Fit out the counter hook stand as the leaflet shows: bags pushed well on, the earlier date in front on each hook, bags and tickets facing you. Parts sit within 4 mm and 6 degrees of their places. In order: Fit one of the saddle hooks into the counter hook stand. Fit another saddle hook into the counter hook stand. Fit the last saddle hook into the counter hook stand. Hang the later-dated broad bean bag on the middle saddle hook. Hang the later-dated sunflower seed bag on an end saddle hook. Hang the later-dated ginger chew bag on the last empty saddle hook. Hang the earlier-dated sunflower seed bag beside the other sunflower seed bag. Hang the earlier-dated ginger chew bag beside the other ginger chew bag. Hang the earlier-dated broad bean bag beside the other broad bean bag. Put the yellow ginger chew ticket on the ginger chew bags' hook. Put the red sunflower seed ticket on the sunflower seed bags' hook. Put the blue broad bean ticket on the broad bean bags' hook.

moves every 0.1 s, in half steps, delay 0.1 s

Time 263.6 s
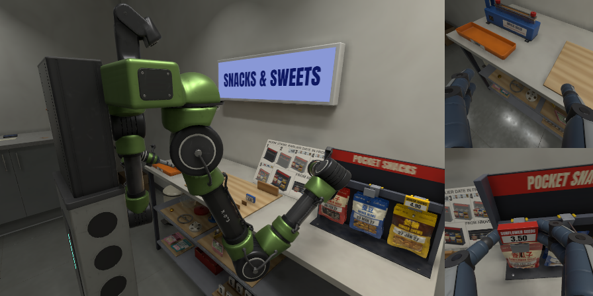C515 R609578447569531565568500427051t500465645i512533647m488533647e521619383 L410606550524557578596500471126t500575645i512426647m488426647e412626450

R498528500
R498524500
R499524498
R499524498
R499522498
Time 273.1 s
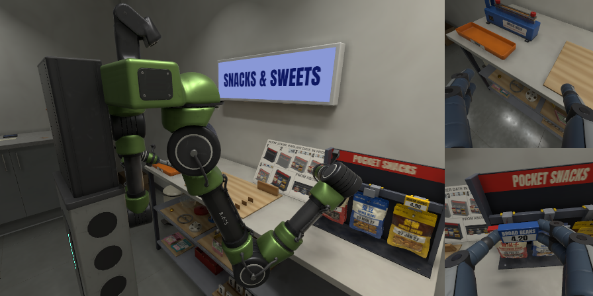C515 R610576432569532565569500427051t500466645i512534646m488534647e521619378 L410606550524557578596500471126t500575645i512426647m488426647e412626451

R595488449
R590498468
R572502484500500498500
R545502492
hold
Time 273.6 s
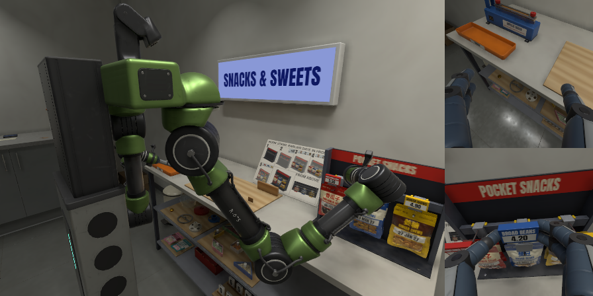C515 R629575424569532565569500427051t500466645i512534646m488534647e535612374 L410606550524557578596500471126t500575645i512426647m488426647e412626451

hold
hold
hold
R496508501500502500500
R495518503
R495526503500502500500
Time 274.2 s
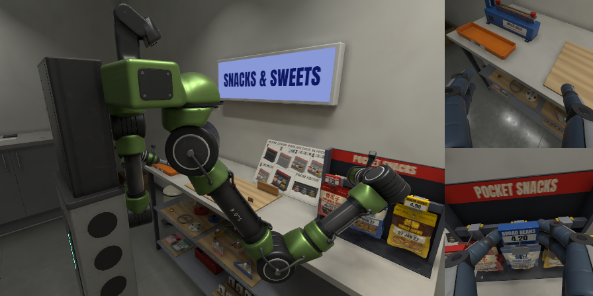C515 R630575424569532565568500427051t500466645i512534646m488534647e536611374 L410606550524557578596500471126t500575645i512426647m488426647e412626450

R495528503
R496528501500502498500
R496526501
R498524500
R498524500
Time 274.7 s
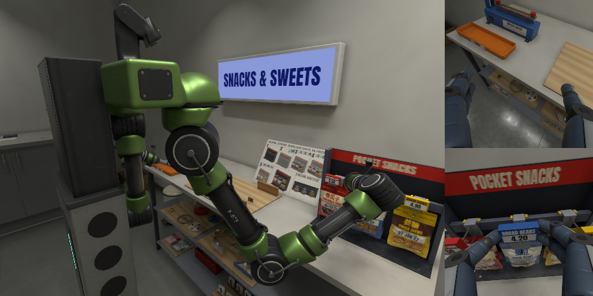C515 R630581424570531564567499426051t500466645i512534646m488534647e532613375 L410606550524557578596500471126t500575645i512426647m488426647e412626450

R498524500
R498522500
R498516500
hold
hold
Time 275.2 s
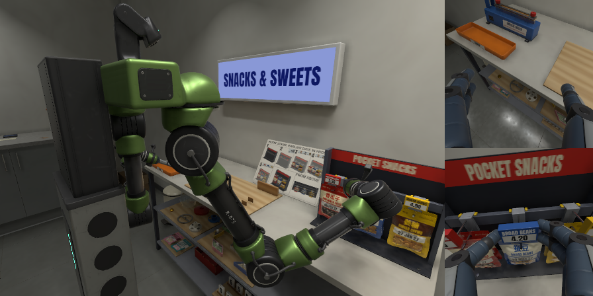C515 R630586424570531564567499426051t500466645i512534646m488534647e530615375 L410606550524557578596500471126t500575645i512426647m488426647e412626450

hold
Rt500506499i500495499m500495499
Rt500499500i500499500m500499500
Rt500498500i500501500m500502500
Rt500497500i500503500m500503500
Rt500497500i500504500m500504500
Rt500495500i500505500m500505500
